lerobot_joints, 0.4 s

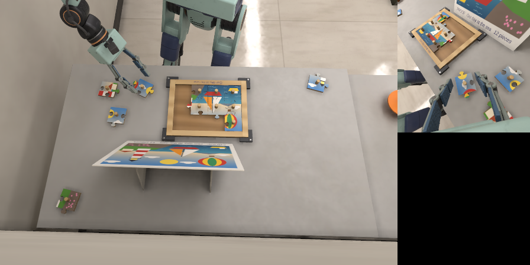R joints 46 41 16 121 -149 -39 -143, 391 -69 63, 7 54 -84, 99 -13 0, 66. Torso joints 390. Base. Camera 775 331 895, -32 -15 -94, -39 92 -1
{"j1.pos": 46.4, "j2.pos": 41.4, "j3.pos": 15.8, "j4.pos": 120.6, "j5.pos": -148.8, "j6.pos": -38.5, "j7.pos": -143.4, "grip.pos": 48, "t1.pos": 389.5, "forward.pos": 0.0, "left.pos": 0.0, "turn_left.pos": 0.0}

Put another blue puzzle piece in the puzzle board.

{"j1.pos": 46.6, "j2.pos": 45.5, "j3.pos": 16.1, "j4.pos": 119.7, "j5.pos": -148.1, "j6.pos": -35.3, "j7.pos": -145.7, "grip.pos": 17, "t1.pos": 389.6, "forward.pos": 0.0, "left.pos": 0.2, "turn_left.pos": 0.0}
